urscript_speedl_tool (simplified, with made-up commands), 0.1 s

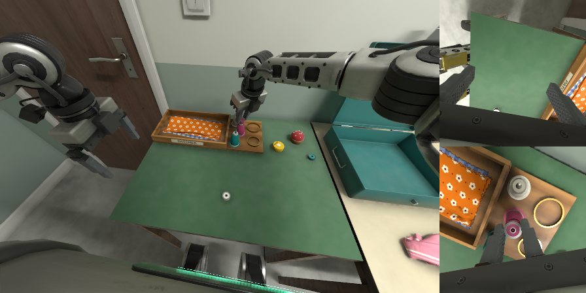R 86 364 451, -10 98 17, 87 0 49, 25. L -244 288 224, 10 99 -1, 14 0 99, 110. Base. Head 9 50. Camera 1238, 0 76 65, 100 0 0

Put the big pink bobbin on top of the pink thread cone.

right: speedl(in_tool([-0.005, 0.001, 0.020, 0.00, 0.00, 0.00]), a=5)
right: rq_move(210)
left: speedl(in_tool([0.000, 0.000, 0.000, 0.00, 0.00, 0.00]), a=5)
left: rq_move(0)
set_base([0.000, 0.000, 0.00])
set_head([0.00, 0.00])
